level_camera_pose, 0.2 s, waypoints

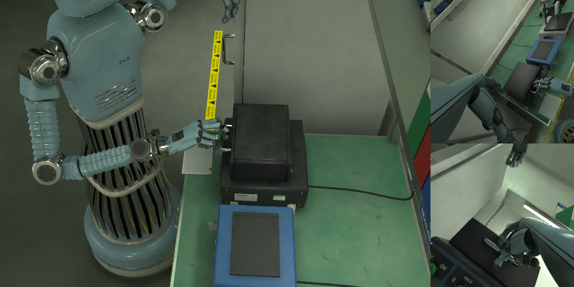R -12 1152 1042, 76 64 9, 64 -77 8, 28, tips 16 66 126, 26 111 127, 7 111 127, -9 63 72, -21 60 63. L -36 783 1226, -37 91 20, -79 -42 44, 108, tips 16 -23 126, 25 -155 127, 6 -155 127, -11 -156 122, -28 -156 103. Camera 2115, -2 75 66, 100 2 0
R497788511576564509564423508028t500500500i500500500m500500500r500500500l500500500 L491696556463591520421458544108t500500500i500500500m500500500r500500500l500500500

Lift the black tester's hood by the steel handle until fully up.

R497788510576564508564423508013t500508500i500492500m500492500l501500499
